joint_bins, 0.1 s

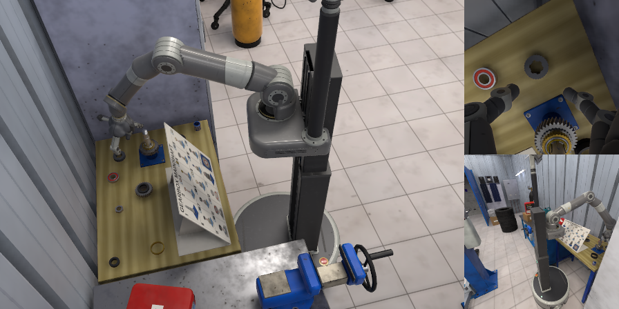R joints 0 61 -17 82 16 35 74, 723 -138 91, 16 -6 -99, -35 -94 0, 71, tips 0 -49 176, 30 123 158, 0 46 177, -30 121 160. Torso joints 921. Base. Camera 199 1192 1513, 2 -65 -76, -100 3 -6

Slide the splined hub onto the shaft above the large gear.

127 135 127 121 131 124 134 118 128 128 128 128 128 128 128 128 128 128 128 128 128 128 128 128
